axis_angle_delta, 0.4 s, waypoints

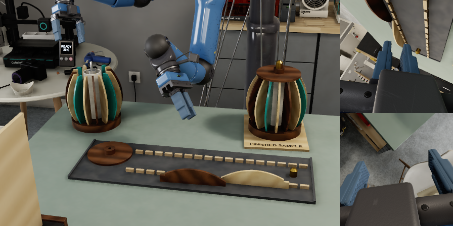R 599 199 1072, -17 50 -85, 62 73 31, 94. L 155 681 1002, -41 62 -67, -55 -75 -36, 17. Base. Camera 117 1900 1593, 6 -90 -43, -100 -6 -2

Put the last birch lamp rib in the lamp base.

right position: 0.0 0.0 0.0
left position: -10.4 10.0 -3.1; rotation: -0.74 -0.38 0.56 25.1
base: 0.0 0.0 0.0
